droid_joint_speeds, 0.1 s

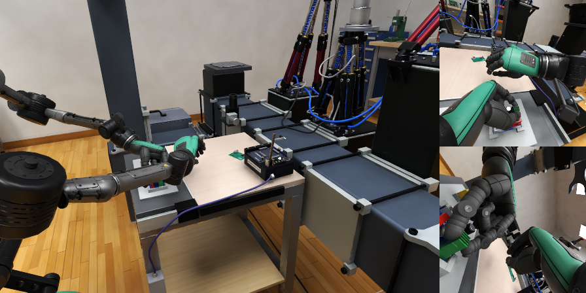R joints 70 19 -86 60 -8 22 43, 632 98 814, 53 51 -68, -3 81 58, 3, tips 15 38 124, 21 56 125, 4 56 125, -12 56 122, -28 59 110. L joints 32 46 -48 108 40 -32 71, 515 53 794, 4 -74 -67, -100 -8 2, 2, tips 17 -35 124, 19 -59 126, 7 -45 63, -10 -43 56, -22 -42 51. Torso joints 223. Base. Camera 467 -696 1221, 27 87 -42, 95 -31 -3

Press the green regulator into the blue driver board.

[0.00, 0.00, 0.00, 0.00, 0.00, 0.00, 0.00, 0.97, 0.000, 0.000, 0.000, 0.000, 0.000, 0.000, 0.000, 0.000, 0.000, 0.000, 0.000, 0.000, 0.000, 0.000, 0.000, 0.00, 0.00, 0.00, 0.00, 0.00, 0.00, 0.00, 0.96, 0.000, 0.000, 0.000, 0.000, -0.010, -0.001, 0.000, 0.000, 0.000, 0.000, 0.000, 0.000, 0.000, 0.000, 0.000, 0.000, 0.000, 0.000, 0.00]
